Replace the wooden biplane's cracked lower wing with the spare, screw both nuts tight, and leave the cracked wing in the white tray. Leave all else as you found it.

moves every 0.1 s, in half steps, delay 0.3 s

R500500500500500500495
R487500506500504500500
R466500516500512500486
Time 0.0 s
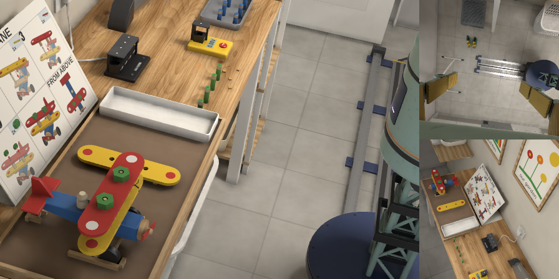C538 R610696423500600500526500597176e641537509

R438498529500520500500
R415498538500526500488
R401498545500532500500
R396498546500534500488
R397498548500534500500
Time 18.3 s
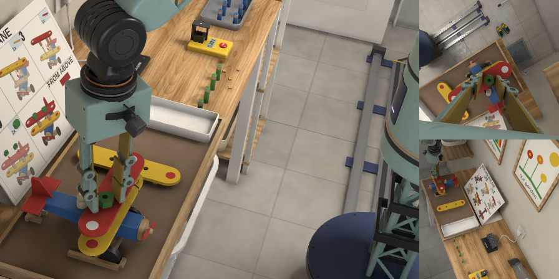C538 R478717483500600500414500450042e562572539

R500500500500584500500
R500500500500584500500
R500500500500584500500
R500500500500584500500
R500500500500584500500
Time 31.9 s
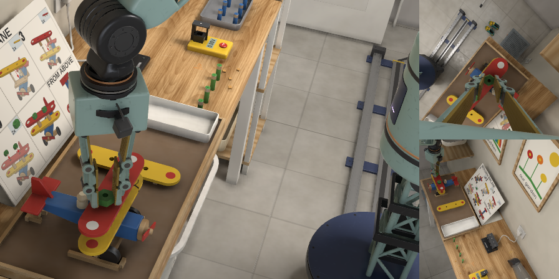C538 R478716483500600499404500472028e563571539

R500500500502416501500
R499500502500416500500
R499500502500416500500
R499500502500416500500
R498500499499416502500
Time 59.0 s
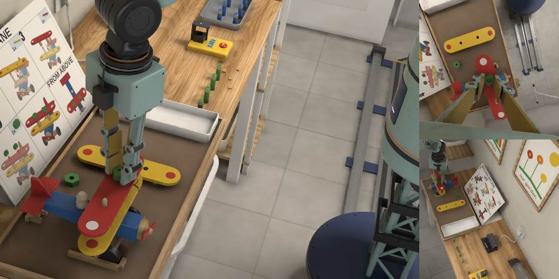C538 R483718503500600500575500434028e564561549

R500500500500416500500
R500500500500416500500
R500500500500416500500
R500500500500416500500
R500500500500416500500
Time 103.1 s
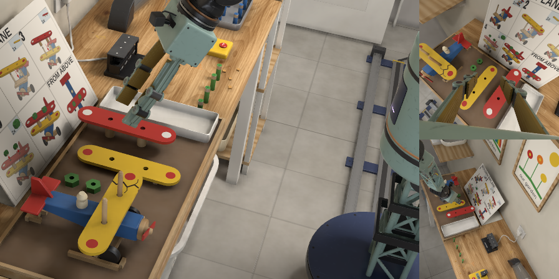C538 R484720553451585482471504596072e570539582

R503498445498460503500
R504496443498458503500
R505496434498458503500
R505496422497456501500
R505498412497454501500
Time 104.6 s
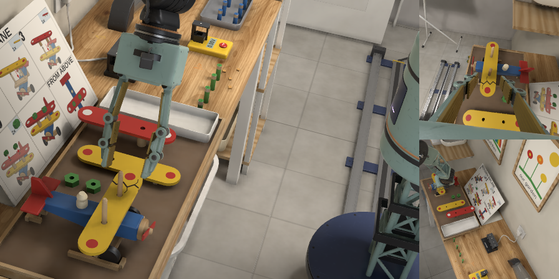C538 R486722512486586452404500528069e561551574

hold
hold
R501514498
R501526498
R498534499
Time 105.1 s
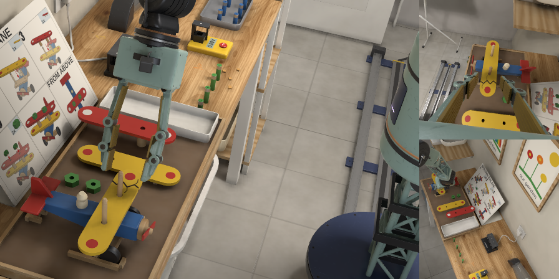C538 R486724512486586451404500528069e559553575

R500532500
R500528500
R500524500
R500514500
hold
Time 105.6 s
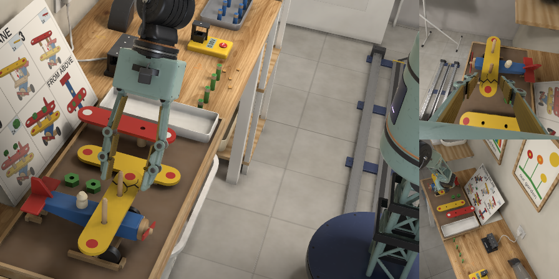C538 R486731512486586451404500527069e556557573

hold
R499500502500500500475
hold
R500500500
hold
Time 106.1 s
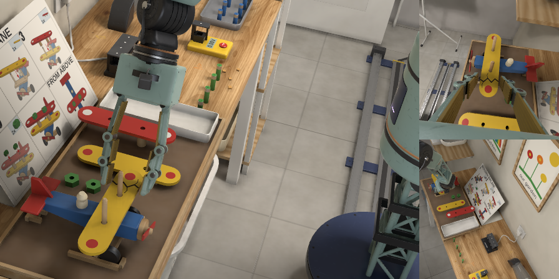C538 R486733512486586451404500528069e555559573

hold
hold
R500480500
R500458500
R500440500
R500438500
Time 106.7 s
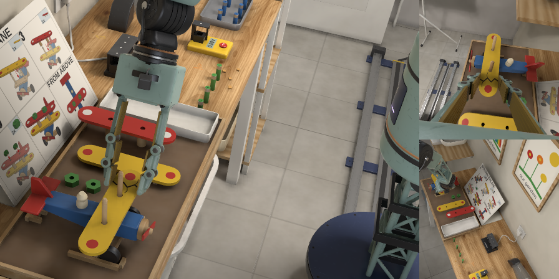C538 R486733512486586451404500528054e555559573

R500436500
R500436500500502500500
R502444504499508502500
R506456513496516502500
R515470539497526501500
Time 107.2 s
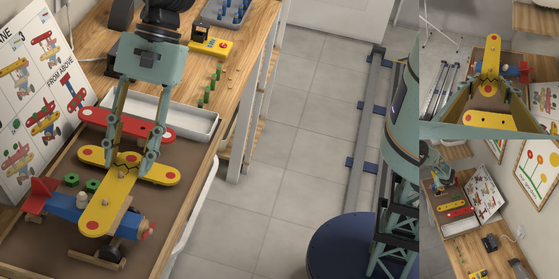C538 R486719512486586451404500528054e562549575

R525484564497532498500
R536496583499534494500
R540502593500536493500
R540506588501536491500
R537508579503536492500
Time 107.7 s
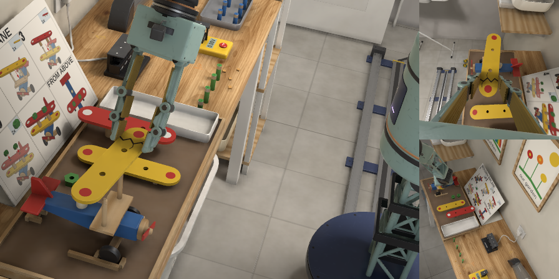C538 R489709519476585453411500545054e571539580

R532510571504536491500
R532508568504538491500
R531506566503538492500
R529506565502536494500
R528506564500536493500
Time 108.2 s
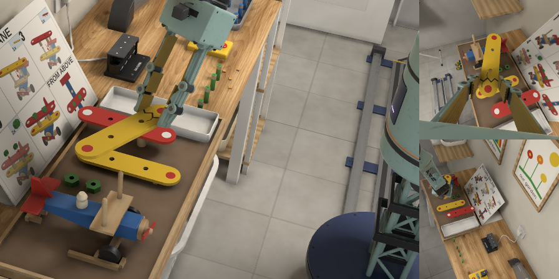C538 R498710541466586461430505572054e577531588

R528506564500538493500
R526506562500538493500
R526504562501538496500
R527504565501538496500
R528506566501538496500
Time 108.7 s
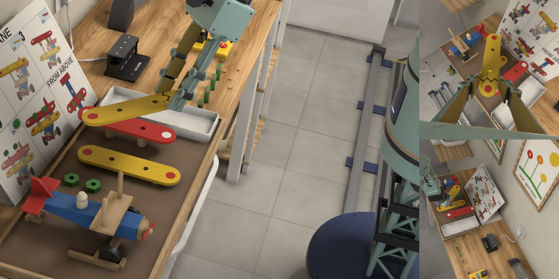C538 R506711559460588473459510591054e581527592

R526512567502538497500
R522520565504538498500
R523532560507538497500
R522546555509536497500
R516570544514534497500
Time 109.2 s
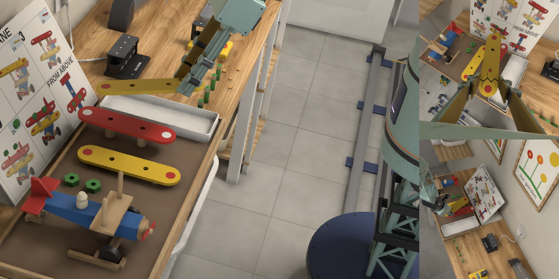C538 R513713576456589485492513599054e583525595

R511586531518530498500
R503586517517522499500
R501572506513512499500
R498554499
R498542496
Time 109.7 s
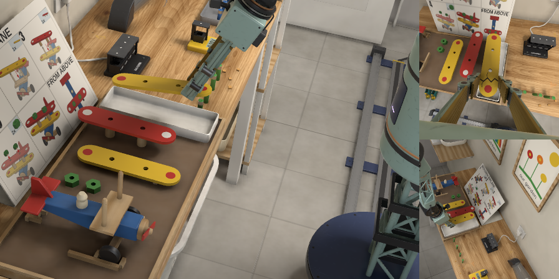C538 R518725588457590502521508598054e573534590

R499524497
R498510499
R500504500
hold
hold
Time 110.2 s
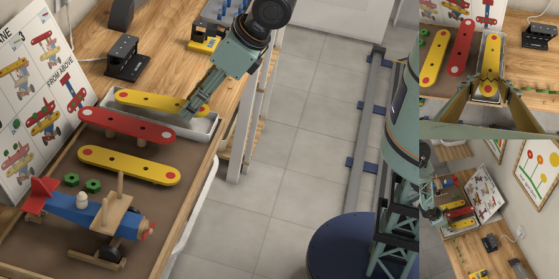C538 R519741590458590512528500596054e562547582

hold
R497508498502500501500
R497518498
R497522498
R498520499
R500518500
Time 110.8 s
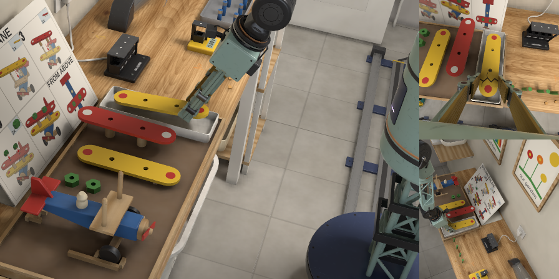C538 R519742590458590512528500596054e561548582

R497518501
R500510500
R500504500500500500510
R502500501500500500506
R500500500
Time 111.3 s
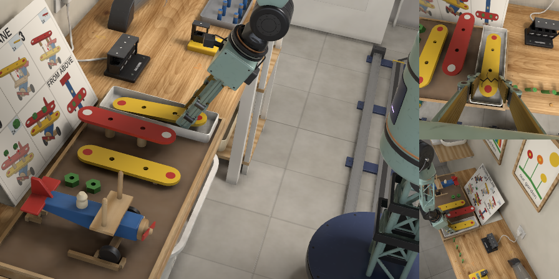C538 R518747589458590512528500596054e557553580

hold
hold
hold
R500476500
R498450496
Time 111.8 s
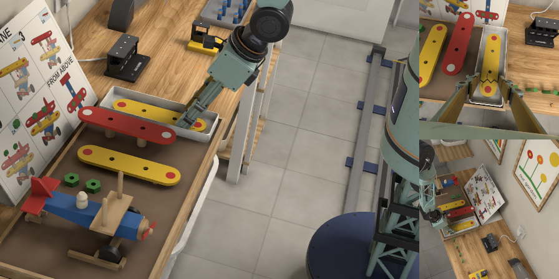C538 R518748589458590512528500596061e557554580

R494432472501500503503
R484436444
R476456413501502503500
R471476398501502503500
R467496390502500504500
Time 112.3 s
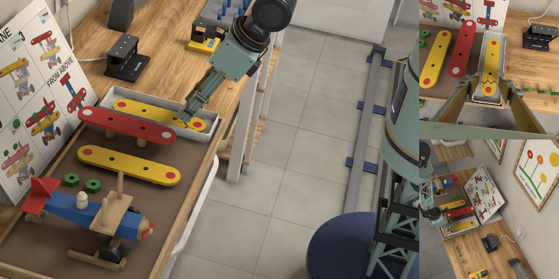C538 R518739588457589512528500596061e564546580

R468500388502498504504
R470500389
R470502392
R471510402499500504500
R474522419
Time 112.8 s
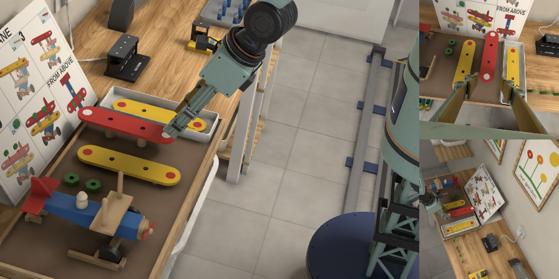C538 R510733562455588514529499596068e573544562

R484530451
R493530486498498503500
R497522501
R500510500
hold
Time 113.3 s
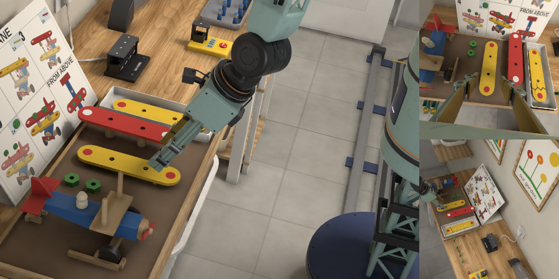C538 R504737539454587516530498596068e574551546

hold
hold
R499514502
R500528500497498501500
R500534500
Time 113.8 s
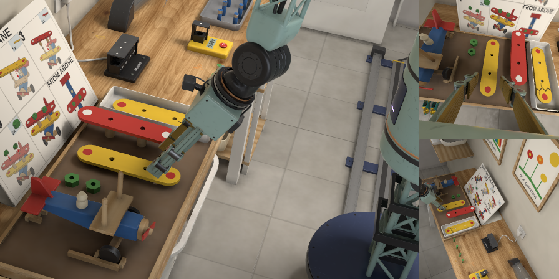C538 R504740539453587515529500596068e573554545

R502528501
R500526500500500500500
R500526500
R500514500
hold
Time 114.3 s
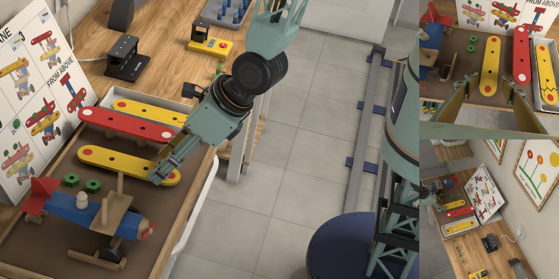C538 R504746539452587513528501596068e569558544

R500500500
R500500500500500500476
hold
R500500500
hold
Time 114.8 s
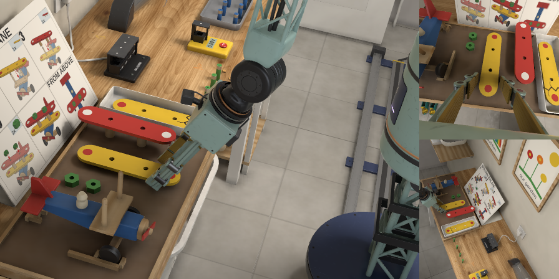C538 R504750539453587513528501596068e568561543

hold
hold
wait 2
R500478500
R500454500500498500500
R500436500496490499500
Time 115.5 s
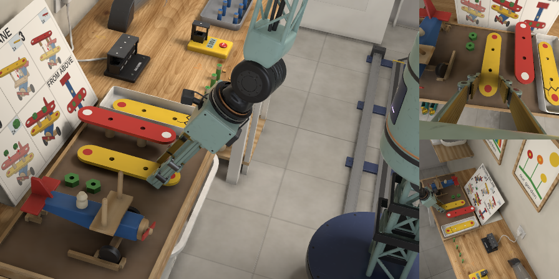C538 R504749539453587513528500596054e568561543

R500434500491482499500
R498434499489476498500
R500434500488474500500
R498442499489472498500
R498448499491470499500
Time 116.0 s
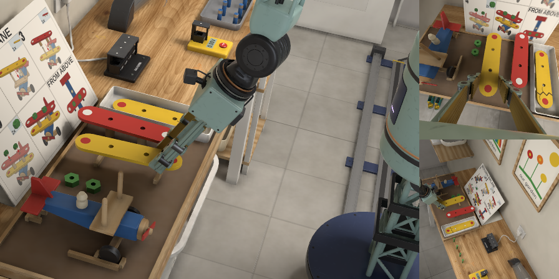C538 R504736539452587506519504598054e573551549

R498452496493468500500
R494456494494468501500
R495462492497468501500
R493466488497468501500
R492472487498468503500
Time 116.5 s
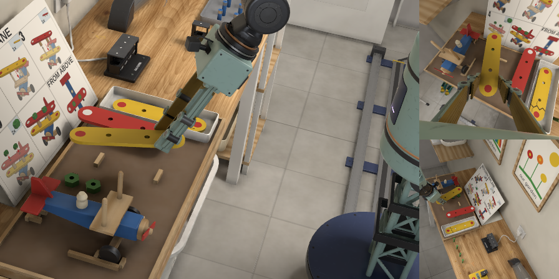C538 R504722538453587488493510599054e578538565

R488474485499468504500
R488476482499468504500
R486478481499466504500
R484484477499464504500
R485486476499466504500
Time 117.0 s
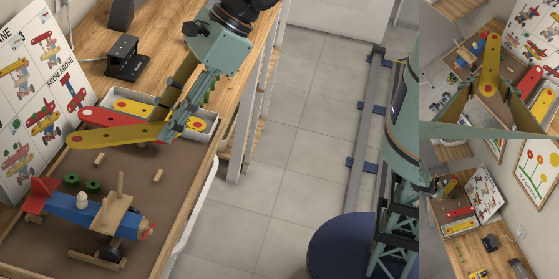C538 R502714535456586474464509593054e581532573

R483488475498466506500
R479488470498464506500
R477490466499464504500
R470492459499464504500
R464492453500464507500
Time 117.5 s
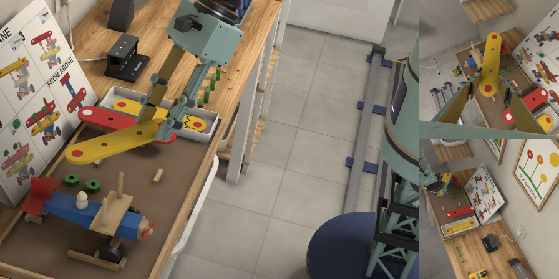C538 R498710529463585463437506577054e579532578

R463494450500462507500
R469498453501462506500
R473500461502464504500
R479506470504466501500
R489508481504472501500
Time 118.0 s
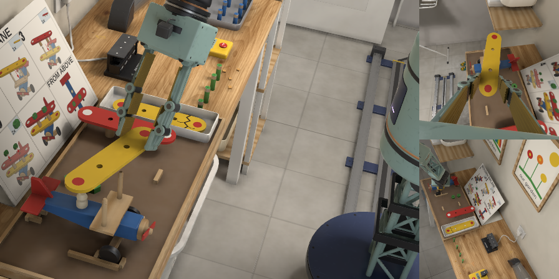C538 R490708517474585454415502552054e573537578

R494512491504480501500
R498518496502490501500
R498522499500496500500
R500516500
hold
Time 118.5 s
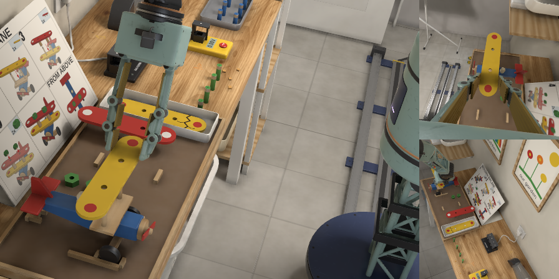C538 R486711512486587453404500529054e567544576

R500500500
hold
R500502500
hold
hold
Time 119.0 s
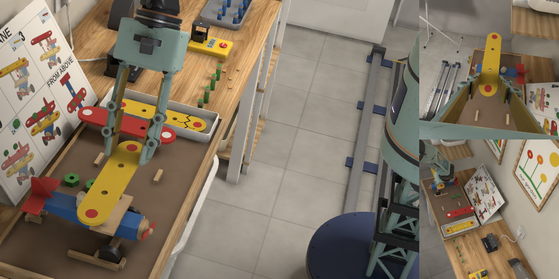C538 R486713512486587452404500528054e565546575

R501504503
R499510504500498500500
R501514503
R500518500
R500524500
R500532500
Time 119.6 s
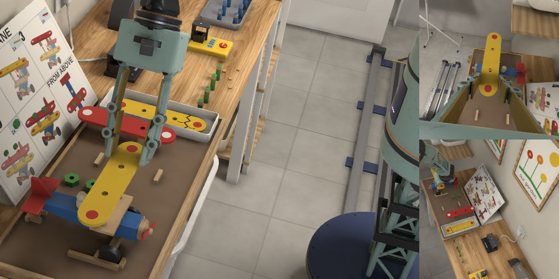C538 R486715512486587453404500527054e564547575

R500540500
R500546500
R500550500
R500546500
R500536500
